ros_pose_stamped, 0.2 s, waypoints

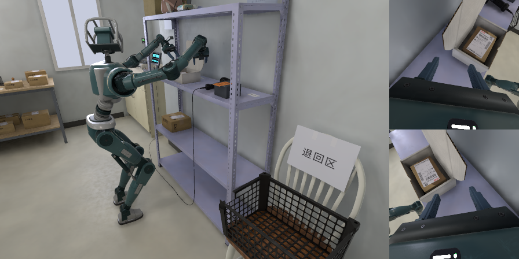R 605 -220 1179, 35 62 -70, 91 -41 9, 70. L 608 160 1179, 33 -63 -70, -92 -39 -9, 70. Base. Camera -317 -1678 1406, 47 79 -40, 85 -52 -3
right_pose: {position: {x: 0.6046, y: -0.2197, z: 1.1788}, orientation: {x: -0.767, y: -0.513, z: -0.344, w: 0.174}}
right_gripper: {position: 0.0703}
left_pose: {position: {x: 0.6080, y: 0.1596, z: 1.1788}, orientation: {x: 0.759, y: -0.523, z: 0.344, w: 0.180}}
left_gripper: {position: 0.0699}
base: {forward: 0.0000, left: 0.0000, turn_left: 0.000}

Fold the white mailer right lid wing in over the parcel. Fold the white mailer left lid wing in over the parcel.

right_pose: {position: {x: 0.6212, y: -0.2239, z: 1.1812}, orientation: {x: -0.726, y: -0.568, z: -0.339, w: 0.191}}
left_pose: {position: {x: 0.6246, y: 0.1623, z: 1.1802}, orientation: {x: 0.719, y: -0.576, z: 0.336, w: 0.196}}
base: {forward: -0.0001, left: 0.0000, turn_left: 0.000}
